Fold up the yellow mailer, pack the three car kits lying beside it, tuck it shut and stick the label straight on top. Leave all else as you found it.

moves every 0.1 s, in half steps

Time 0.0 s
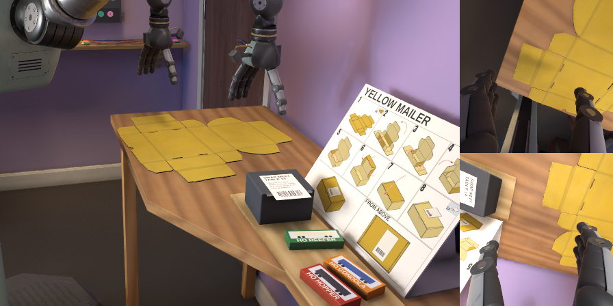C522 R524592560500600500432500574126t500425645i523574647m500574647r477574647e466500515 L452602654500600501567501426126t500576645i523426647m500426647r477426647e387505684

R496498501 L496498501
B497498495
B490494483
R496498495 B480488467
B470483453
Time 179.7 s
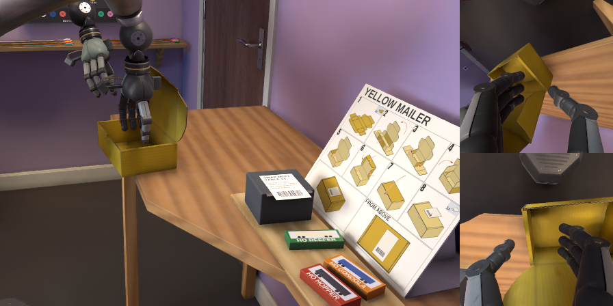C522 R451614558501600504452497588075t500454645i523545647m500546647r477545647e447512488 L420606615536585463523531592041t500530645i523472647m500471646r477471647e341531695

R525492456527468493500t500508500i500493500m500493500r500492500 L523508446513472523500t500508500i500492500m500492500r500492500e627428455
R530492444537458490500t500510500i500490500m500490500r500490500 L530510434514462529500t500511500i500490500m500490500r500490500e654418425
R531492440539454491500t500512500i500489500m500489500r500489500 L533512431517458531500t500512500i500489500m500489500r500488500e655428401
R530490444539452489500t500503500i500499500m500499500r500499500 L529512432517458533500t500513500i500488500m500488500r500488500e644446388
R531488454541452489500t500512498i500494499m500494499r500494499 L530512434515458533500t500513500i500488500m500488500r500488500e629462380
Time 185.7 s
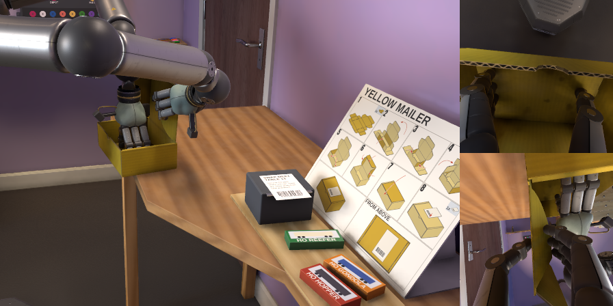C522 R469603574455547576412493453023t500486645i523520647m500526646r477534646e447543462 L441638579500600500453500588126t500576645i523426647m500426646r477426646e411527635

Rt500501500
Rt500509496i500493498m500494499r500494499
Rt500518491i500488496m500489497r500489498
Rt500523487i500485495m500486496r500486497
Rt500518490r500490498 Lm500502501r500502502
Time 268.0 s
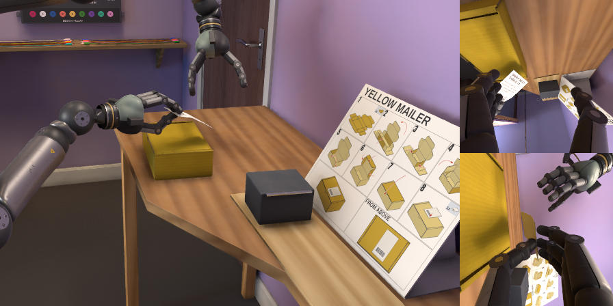C522 R470600559583508555508400504000t500492643i523510646m500506645r477509647e400618446 L498593593516585450599486508120t500570645i523432647m500432647r477432647e406532609

R473506559498538499500 L553500467486470504500e515546463
R473506559498536499500 L543504461488474503500e506528484
R476502548498532499500e436532652 L519512457494484500500e501506498
R482500532499524498500e437518613 L498516455e500496500
R490500515500512500500e465506555 L493508473499498498500e500498500
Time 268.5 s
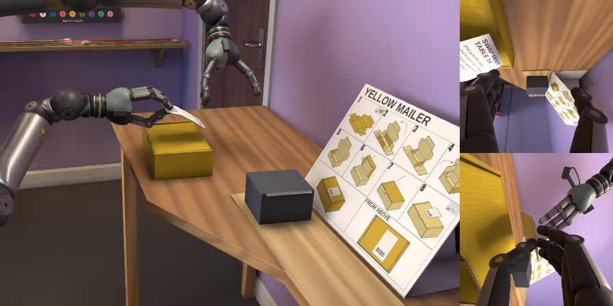C522 R464602572596509528509400502000t500492643i523510646m500506645r477509647e384632488 L507595580523582447596490527120t500570645i523432647m500432647r477432647e408537603

hold
hold
hold
hold
hold
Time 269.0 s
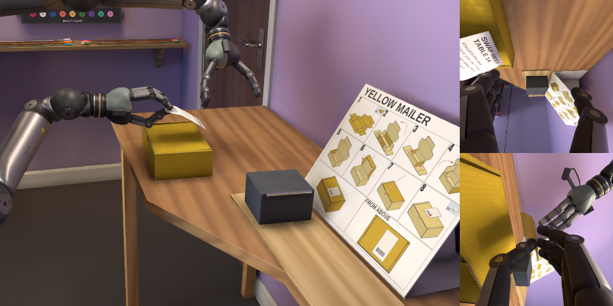C522 R464602572596509527509400503000t500492643i523510646m500506645r477509647e382632490 L507596580524582447596490527120t500570645i523432647m500432647r477432647e408537604

R498496499 L491496498
R497496497
L492498500
hold
hold
R500500500
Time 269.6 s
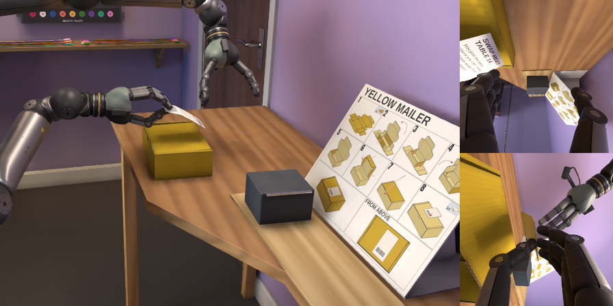C522 R464602572596509527509400502000t500492643i523510646m500506645r477509647e382632490 L507596581524582447596490527120t500570645i523432647m500432647r477432647e408536605

R502504499e496502501 L495502497
R506508498e487504499 L498506499
R510516499e482504497 L498510499
R512522499e492502492 L498512501
R508522500e499502490 L498514501
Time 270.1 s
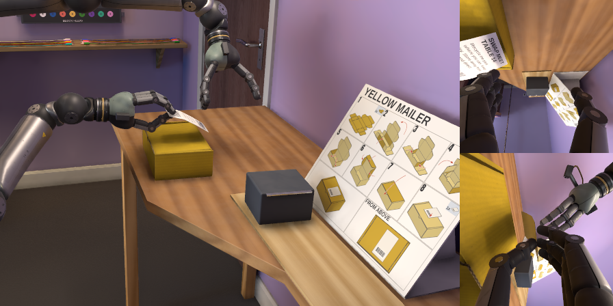C522 R467605572596509527509400502000t500492643i523510646m500506645r477509647e380633489 L507598581524582447596490527120t500570645i523432647m500432647r477432647e408538604

R504518499 L498514499
R499514498 L496514499500498500500
R498510499 L494512500
R496504501 L491510498
L489510499
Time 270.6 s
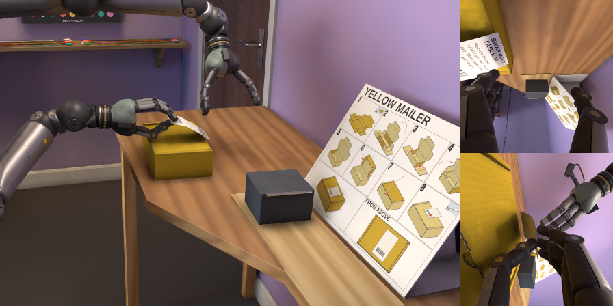C522 R467609571596509527509400503000t500492643i523510646m500506645r477509647e379633487 L507602580524582447596490528120t500570645i523432647m500432647r477432647e408540604

L489510497
L487508497
L487508497
L487508497
L488506495
